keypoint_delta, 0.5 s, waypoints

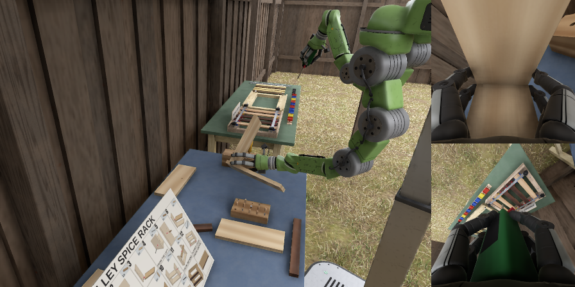R 520 273 1664, -20 88 43, -88 4 -48, 18, tips 19 -16 145, 18 18 145, -18 18 145, -18 -18 145. L 120 666 1180, -91 22 35, 40 68 61, 93, tips 18 54 147, 18 -55 147, -18 -55 147, -18 54 147. Base. Camera 790, 1 43 90, 100 -3 0

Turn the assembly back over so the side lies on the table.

R500499499487501494513500508t499529484i500459474m500458473r504541475 L498530506516478524511576499t500453490i500567479m500568478r500433478 B500500500
